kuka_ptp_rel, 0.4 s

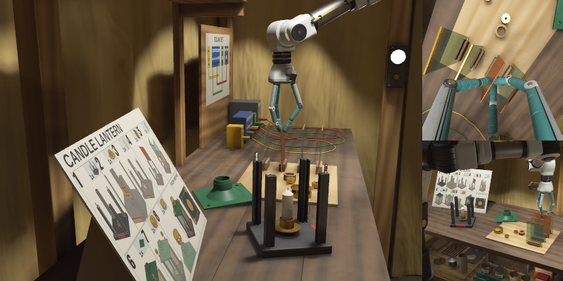R joints 97 55 -123 89 96 -65 35, 579 -427 139, -3 0 -100, 100 -6 -3, 0, tips 0 -6 198, 4 3 198, -3 3 199. Torso joints 491. Camera 513 933 402, 21 -95 -22, -98 -21 0

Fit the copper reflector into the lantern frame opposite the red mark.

PTP_REL {A1 1.03, A2 0.37, A3 0.14, A4 0.56, A5 0.25, A6 -0.98, A7 0.04}
GRIP(48.7)
